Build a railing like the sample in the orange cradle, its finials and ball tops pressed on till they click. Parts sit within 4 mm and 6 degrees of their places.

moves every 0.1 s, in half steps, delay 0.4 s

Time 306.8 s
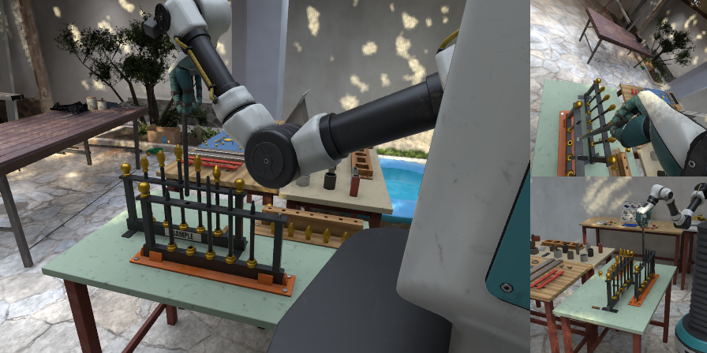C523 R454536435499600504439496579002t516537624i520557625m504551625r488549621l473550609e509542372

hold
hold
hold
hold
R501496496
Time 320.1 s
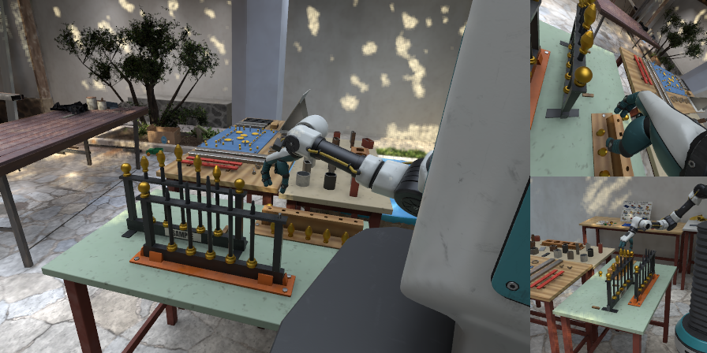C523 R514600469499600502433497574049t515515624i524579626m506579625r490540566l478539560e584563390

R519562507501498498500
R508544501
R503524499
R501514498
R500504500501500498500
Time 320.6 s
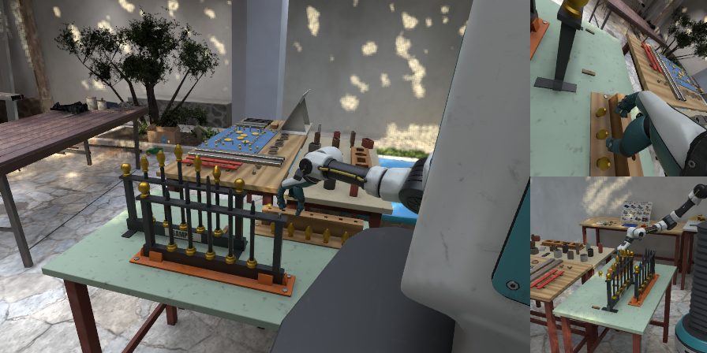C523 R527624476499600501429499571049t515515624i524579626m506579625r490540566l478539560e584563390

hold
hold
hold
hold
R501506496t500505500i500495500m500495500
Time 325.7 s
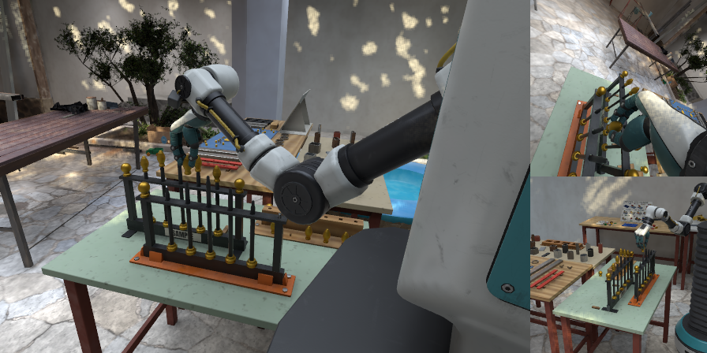C523 R453569435501600500420500560016t515529624i524558626m505561625r490543556l478541551e522557371

hold
hold
R501498496498500499500
R499502496t502524492i498488496m499489496
R499506496496500499500
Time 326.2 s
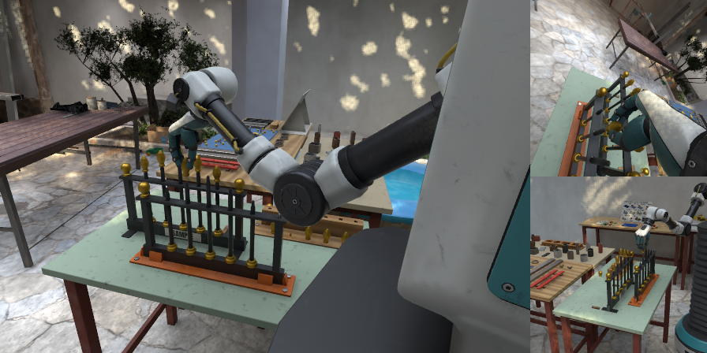C523 R453570435500600501420500560016t515529624i524558626m506561625r490543556l478541551e522558370

R500510494t502525491i498487495m499488495
R502508494497500497500
R499508496t503526491
R499508497t503527490i497487495m499487494
R499508496
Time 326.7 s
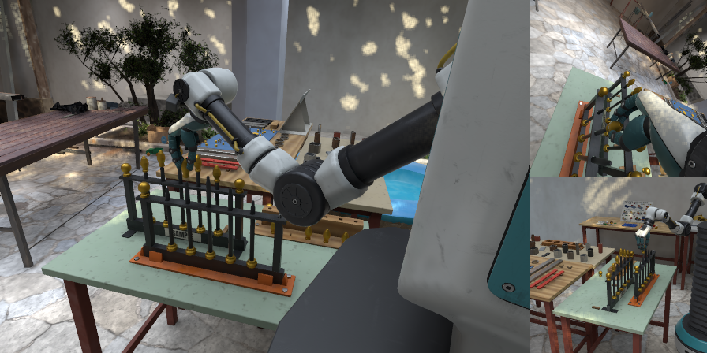C523 R453571434501600499420501560016t515529624i524558626m506561626r490543556l478541551e522558370

R501508496
R501508496
R501510498
R501508498
R501508496t502522493i497489496m501489495
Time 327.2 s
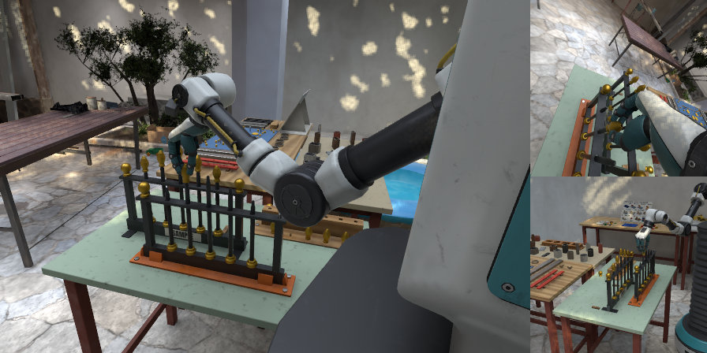C523 R453574434502600498420503560015t515529624i524558626m505561625r490543556l478541551e522558370

hold
R501500496t503523492
Rt503526490i497487495m499487494
Rt504529488i497485494m499486493
Rt504530488m499485493
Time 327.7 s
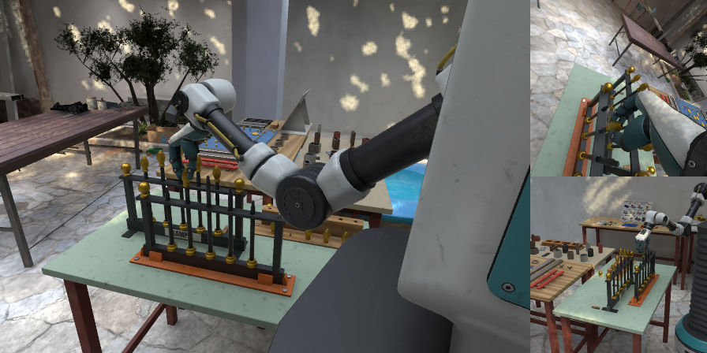C523 R453577434502600498420503560016t515529624i524558626m505561625r490543556l478541551e523559370

R501502496
R501504496
R501508496
R501510496
R501514496
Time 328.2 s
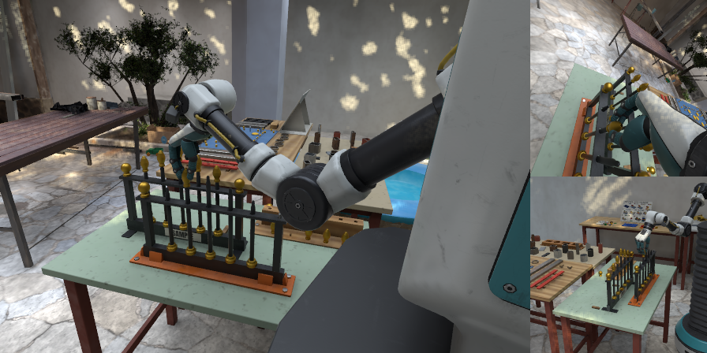C523 R453577434502600498420503560015t515529624i524558626m507561625r490543556l478541551e523559370

R501516496
R501520496
R501522496
R498498499500500500500
R501496498
hold
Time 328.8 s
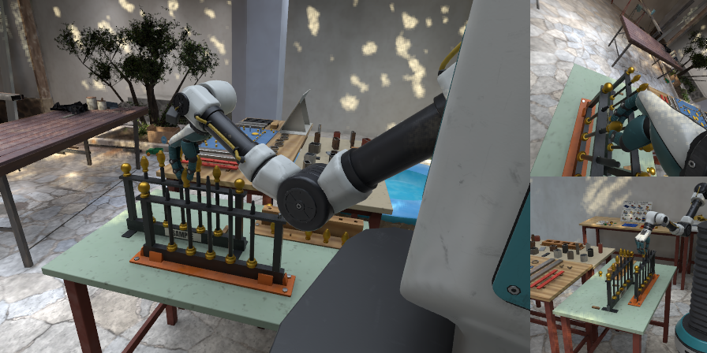C523 R453577434501600498420502560015t515529624i524558626m507561625r490543556l478541551e523559369

hold
hold
hold
R502498494498500499500
R502494494
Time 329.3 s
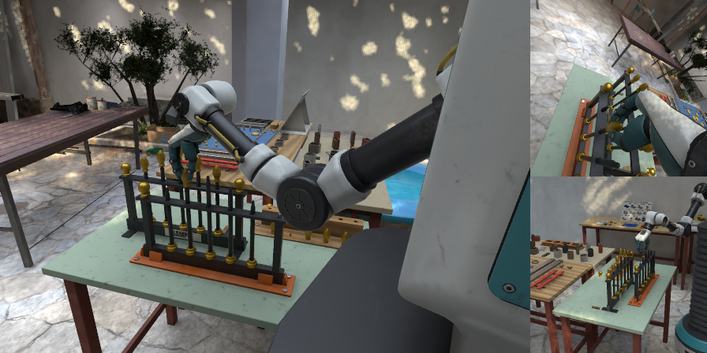C523 R452577435501600498420502560015t515529624i524558626m507561625r490543556l478541551e523559369

R503490492
R502490494
hold
R501490496
hold
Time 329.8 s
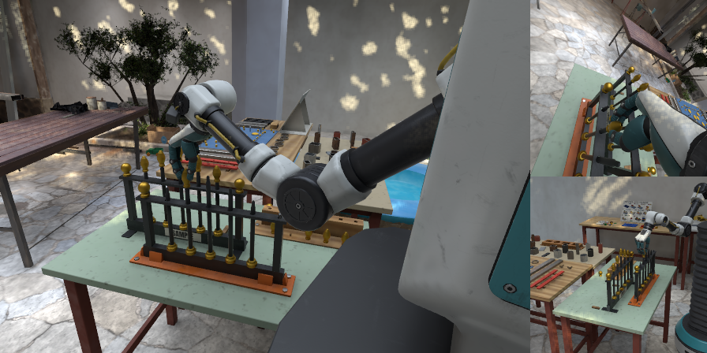C523 R453577434502600497420503560015t515529624i524558626m507561625r490543556l478541551e523559370

hold
hold
R501496496t502516495i498492497m499492496
R501500496t500501500i500500501m500499500
Rt500498500i500502500m500502500
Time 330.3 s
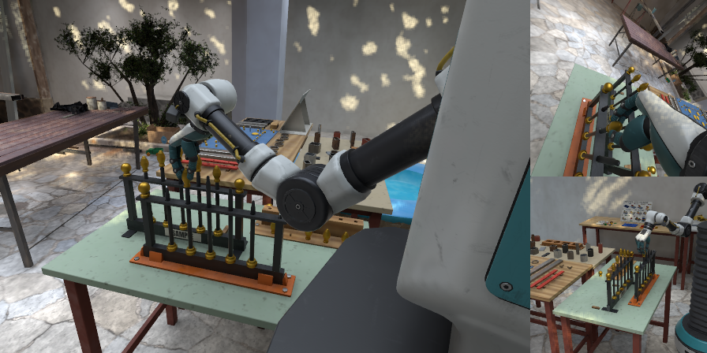C523 R453577434502600497420503560015t516529624i524558626m507561625r490543556l478541551e523559369

R501494498t500496500i500504500m501504500
R501476498t500491499i501514499m500510499r500499502l500499501
R501456498t500484500i499521499m500519499r500500504l501497503
R510450502501502498500t500489500i499516499m499515499r500499504l501498505
R524456511503504499500i499508499m500508500r500497504l501499503
R546468525503510499500t499500500i500501500m500500501r500497504l500500502
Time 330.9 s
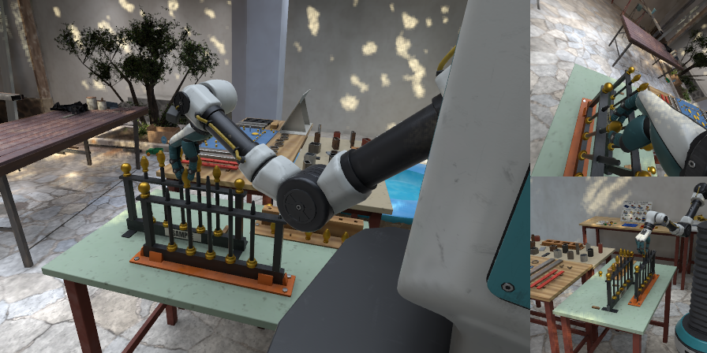C523 R453577434502600497420503560020t516527624i524561626m507564626r490543556l478541551e523560369

R569478538503514499500m500498500r500500503l500501503
R589492547503516497500r500501504
R602504552504514495500r500500502l500501503
R605518551506510496500r500500502l500500502
R603532546506506496500r500499501
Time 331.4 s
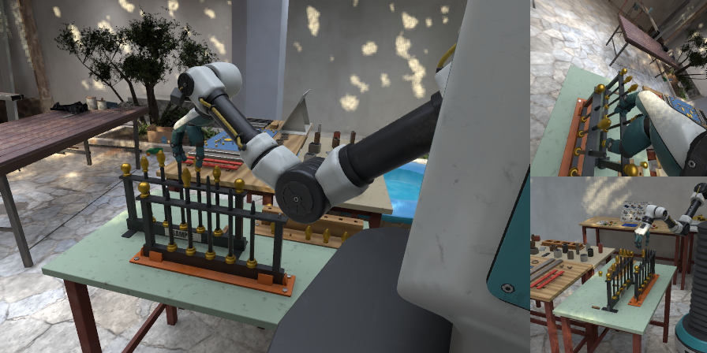C523 R457567436502600499422502563051t515514624i524580625m506580625r490540562l479539555e523558373

R598546540506502496500
R595556537504498495500
R591566531506496496500
R586574527506494496500
R583578524506494496500
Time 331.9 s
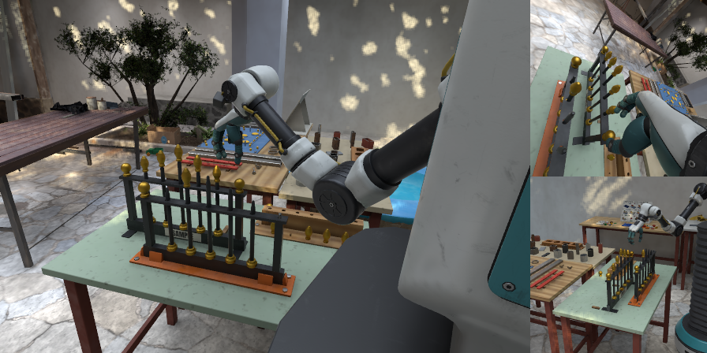C523 R482571449505600502429502571049t515515624i524579626m506579625r490541565l478540559e543563383

R581580523506494496500
R579586522506494496500
R577588522506494496500
R577586522506498496500
R577584524506500496500
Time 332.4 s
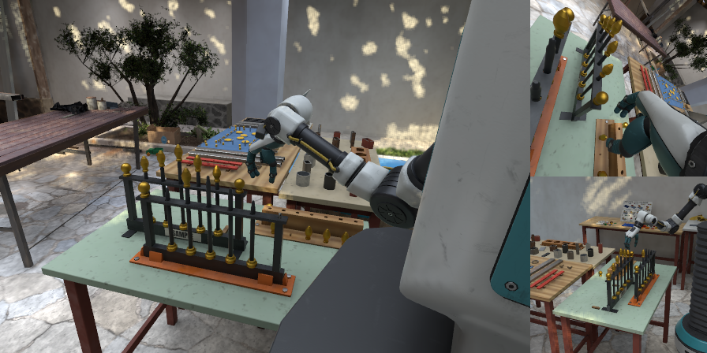C523 R505588458509599507427502568049t515515624i524579626m506579625r490540566l478540559e573566387

R578584526505502498500
R578582526505504498500
R571572526503506497500
R560562522503506497500
R543546518503506499500
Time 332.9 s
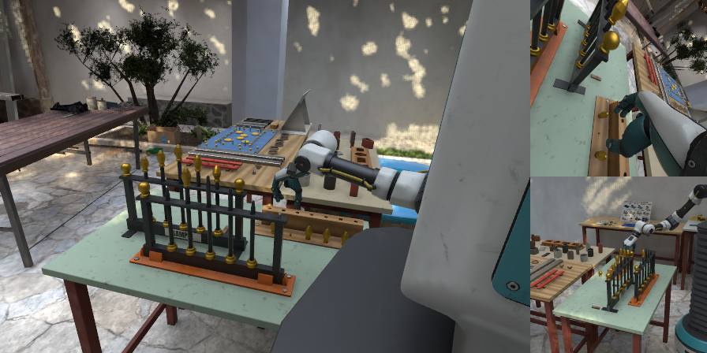C523 R525610465512599512425502566049t515515624i524579626m506579625r490540566l478540559e592564385

R526532510503506499500
R511516504
R504508499
hold
hold
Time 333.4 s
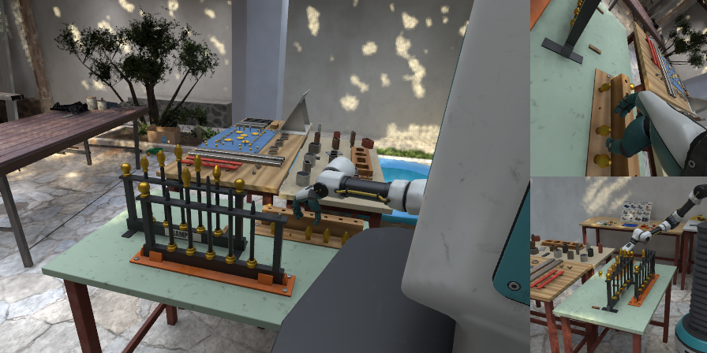C523 R541628471515598513428502569049t515515624i524579626m506579625r490540566l478540559e596564383

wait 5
R496498499
hold
hold
hold
R498506499502500501500t500505500i500495500m500496500
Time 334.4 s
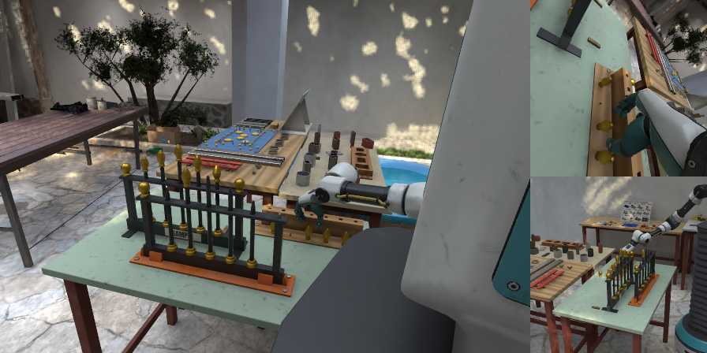C523 R543631472515598514429501570049t515515624i524579626m506579625r490540566l478540559e595565383

R497518501
R498530499i500494500m500496500
R498530499t500504500i500494500m500496500
R499528497t500504500i500494500m500496500
R498518499i500494500m500496500
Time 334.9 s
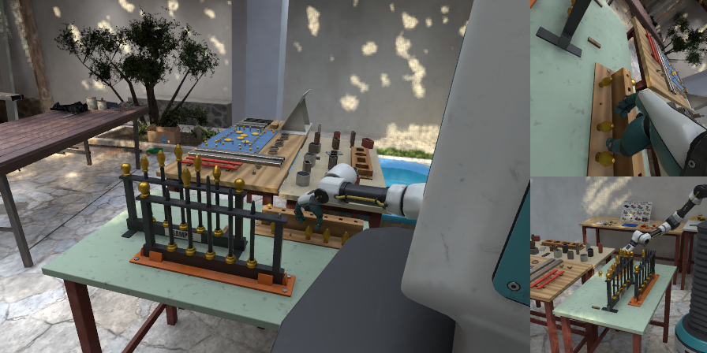C523 R543633472515598514429501570045t515517624i524577626m506577625r490540566l478540559e594565383

R499508497t500504500i500494500m500496500
Rt500504500i500494500m500496500
Rt500504500i500494500m500496500
Rt500504500i500494500m500496500
Rt500504500i500494500m500496500
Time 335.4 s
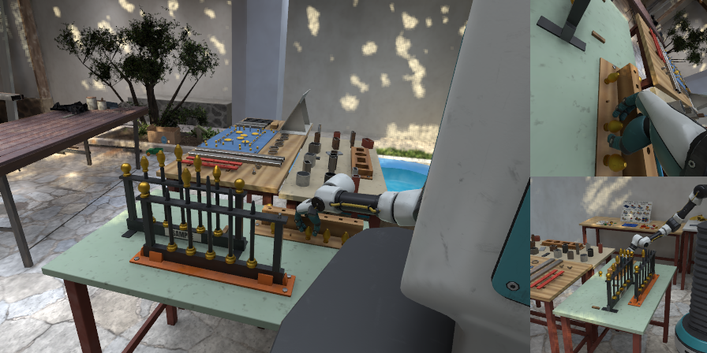C523 R542640472515598514429501570032t515522624i524568626m506571625r490540566l478540559e589568382

Rt500504500i500494499m500496500
Rt500499500i499499499m500496500
Rt500499500m500496500
Rt501506499i499496499m500499500
Rt502518495i499491498m500496498r500500498l501500498
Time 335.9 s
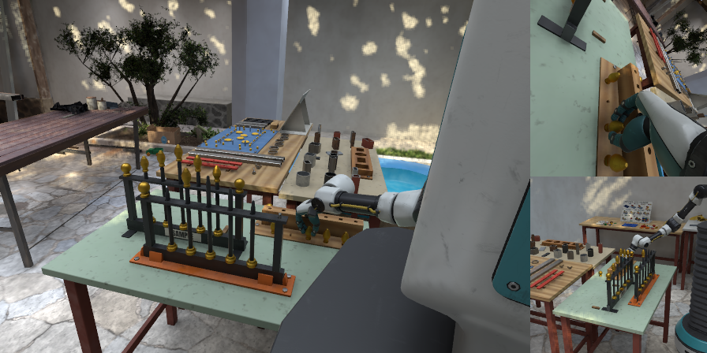C523 R542640472515598515429500570020t515527625i524560626m506565625r490540566l478540559e589568381

Rt502525492i498488496m500493496r500500497
Rt502522493m500491496l501501497
Ri497488496m499490496r500500497
Rr500500497l501500498
Rl500500498
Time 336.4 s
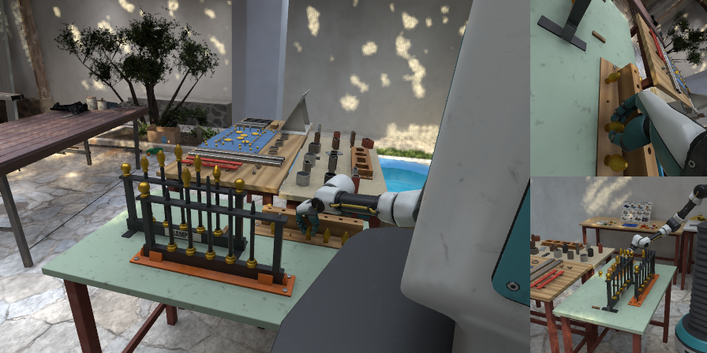C523 R542640472515598515429500570017t515529624i524558626m506563625r490540565l479540558e589568381

Rr500500497l500500498
R500494500
R500476500r500501497l500501498
R499456497
R496438494t502522492i498487495m500490495r500501498l500501498
R489432490t502520494i498488496m500490496r500501498l500501498
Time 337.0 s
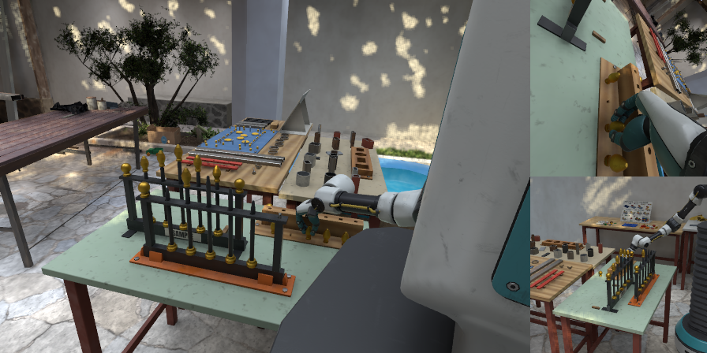C523 R542640472515598515429500570016t515530624i524558626m505563625r490540560l479540555e589568381

R474426478
R458424463500502500500i498489496r499501499
R445418452
R440418448500502500500t503524492i497488495m500489495r499502500
R437414445t503526490i497487494m500487494
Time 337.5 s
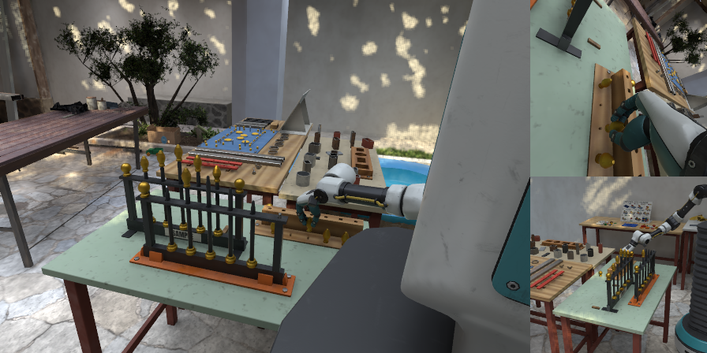C523 R542630472515598515429500570015t514530624i524557626m506563625r490541557l478542552e595565383

R436416443t503529488i496486494m500486493
R436416443t504529489i497486494
R436418441
R435420438498498499500
R436420436498496499500
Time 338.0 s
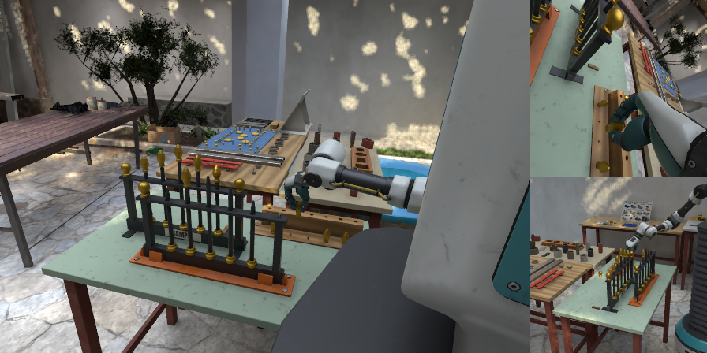C523 R529610461515598515430500571015t514530624i524557625m506563625r490543556l478542551e597565381

R437422434498496499500
R439424433500494500500
R443430428500490500500
R448436426500488500500
R459456432498486499500
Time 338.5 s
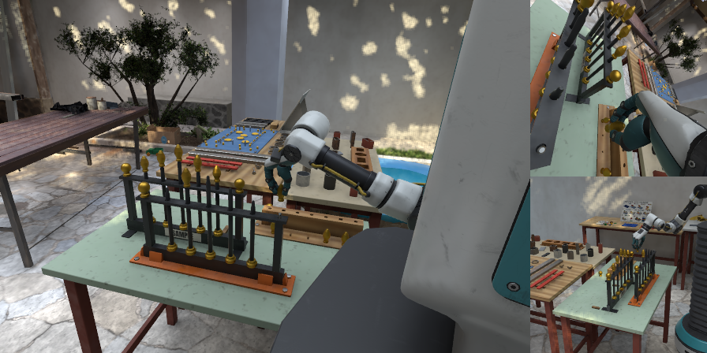C523 R513590446515598515429500570014t514530624i525556625m506563625r489543556l478542551e583571378

R466474441498486499500t505525491i497488495m499487494r500500499
R479498458499490497500t505527490m499486494
R484508473501494498500t504520493i497491496m499489495
R492514487
R496508494
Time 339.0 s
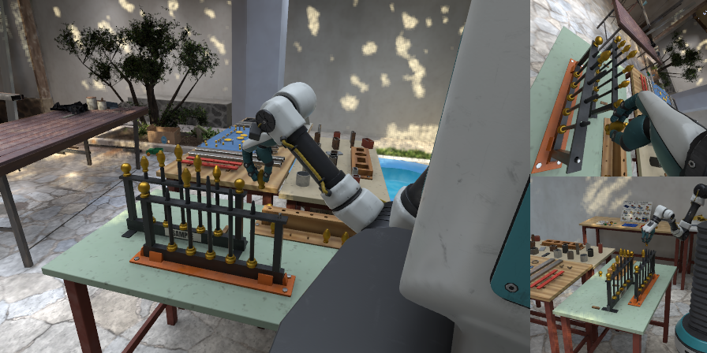C523 R500575429513598516423500564014t514530624i525556625m506563625r489543556l478542551e559577367

R499502497
hold
hold
hold
hold
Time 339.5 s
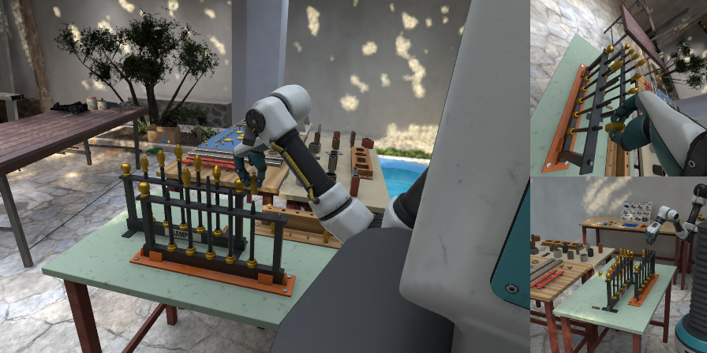C523 R496576423513598516420501560015t515530624i524557625m505563625r490543556l478542551e553578359

R499500497499500502500
R499504497
R499508496
R499510496501500503500
R499510496
R499508497
R499508497499500502500
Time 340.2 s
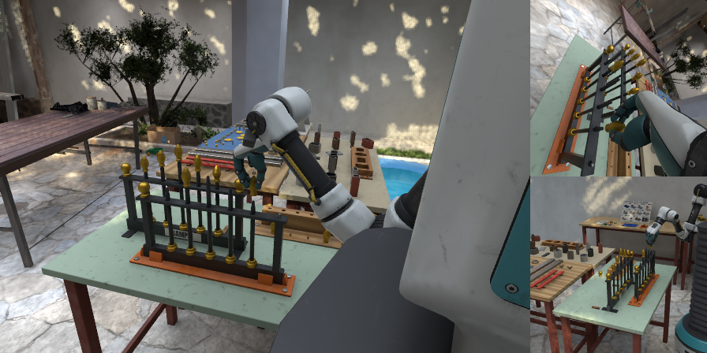C523 R496577423512598516420500560015t515530624i524557625m505563625r490543556l478542551e554579359

R499510497t502520493
R501510498
R501510498
R499508497
R499508497
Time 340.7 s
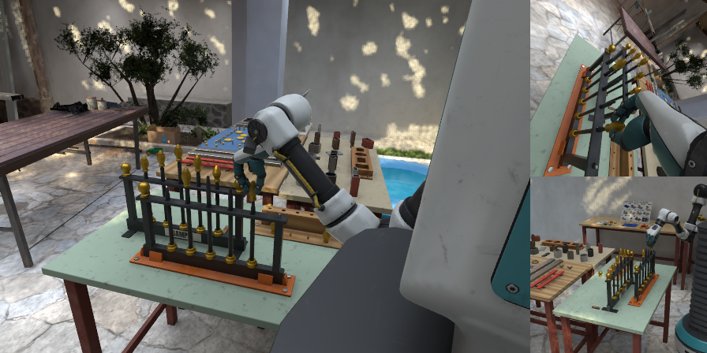C523 R496580423511598516420499560015t515530624i524557625m505563625r490543556l478542551e556580358

R499508496
R499506496
R499504497t502521493i497490496m500489495
Rt502524492i497488496m500487494
R499498497500500500500t503527490i497487495m500486493
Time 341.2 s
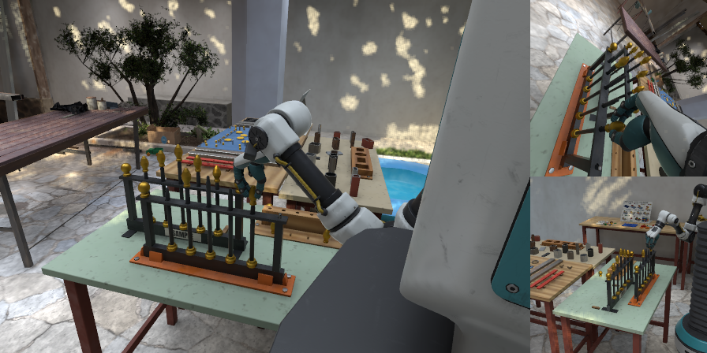C523 R496583423511598516420499560015t515530624i524557625m505563625r490543556l478542551e558580357

R499498497t504528489i497486495m500485493
hold
R501498498
hold
hold
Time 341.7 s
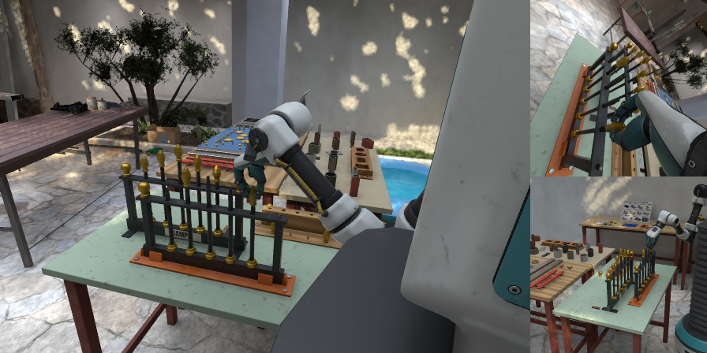C523 R496584422510598516420498560014t514530624i524557625m505562625r490543556l478542551e558580356

Rt503525491i498488495m500487494
R501502498t502520494i499490496m500489495
R501504498501500498500
R499508497t503521493
R499510497t503525491i497490496m500487494
R501514498t504528489i497489495m500486493
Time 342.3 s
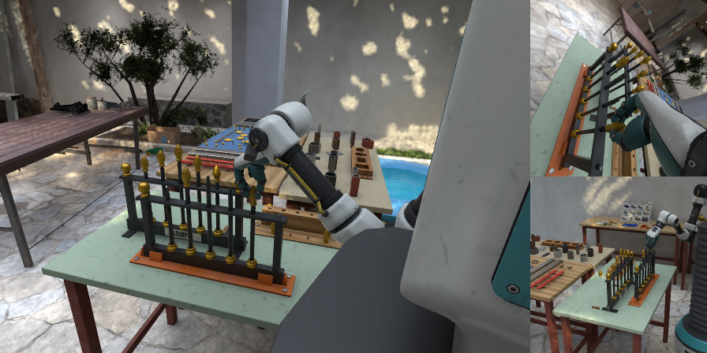C523 R496584422510598516420498560014t514530624i523557626m506562625r490543556l478542551e558580356

R501516498t504529489i497488495
R501518498t505529489
R500520500
R498498499500500500500
R498498499498500499500i497487494m499487495
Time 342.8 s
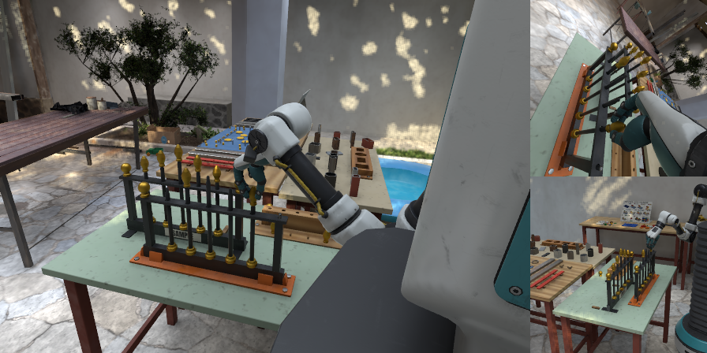C523 R496584423510598517420498560014t513530624i524556625m506562624r490543556l478542551e558580356

hold
hold
hold
hold
R501496496501500498500
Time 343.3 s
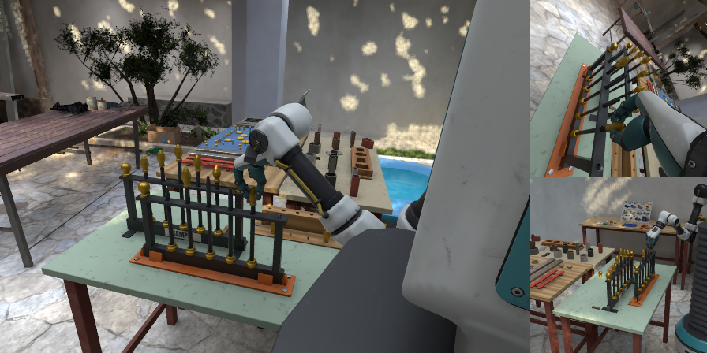C523 R496584423510598517420498560014t513530624i524556625m507563624r490543556l478542551e558581356

R503492497
R501492498
Rt503521493i497490497m500489496
Rt503523492i497489496
Rt504526490i497487495m499487494
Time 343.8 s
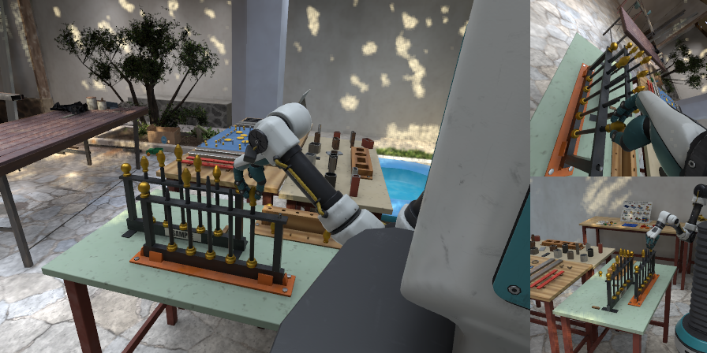C523 R496584423511598517420499560014t513530624i524556625m506563625r490543556l478542551e558580356

Rt504528489i497485494m499485494
hold
Ri496486494
Rm499486493
hold
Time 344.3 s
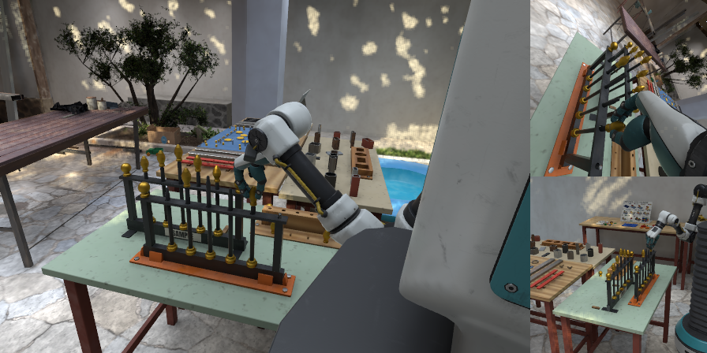C523 R496584423511598517420499560015t514531624i524557625m506563625r490543556l478542551e558580356

Rt502515495i498493497m500493497
R501498496t500501500i501500500m501500500
R501500496t500498500i501502500m501502500
Rt500496500i501504500m500504500
R499488497t500491500i501514500m500510500r500499502l500499501
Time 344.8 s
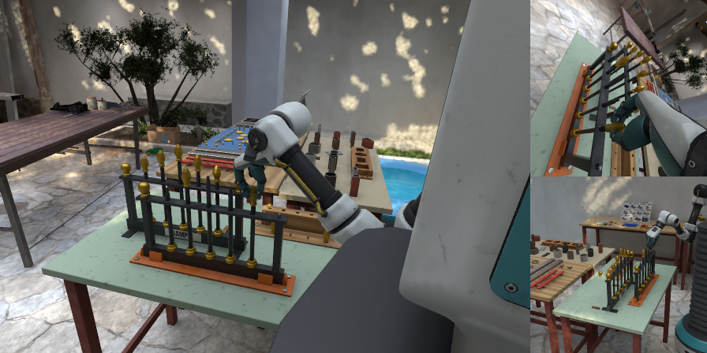C523 R496584423511598517420499560014t514530624i524556625m505563625r490543556l478542551e558580356

R499468497t501484499i500521499m500519499r501497503l501498505
R502452501t501488500i499519500m500513500r500499505l500498504
R507450505t501494500i498510500m500505500r500499503l501498506
R516462514r500501505
R530480530r500499505l501499504
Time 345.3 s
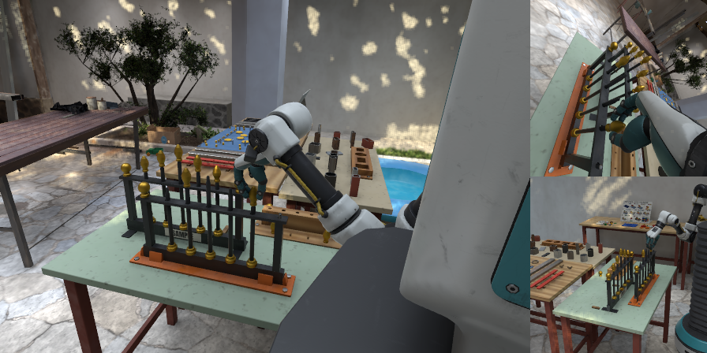C523 R496583422511598517420499560024t514526624i526561625m506568625r490543556l478542551e558580356

R547502547501502498500r500499505
R561522560501506498500
R568536565500508500500
R570548564500508500500
R572556558500506500500
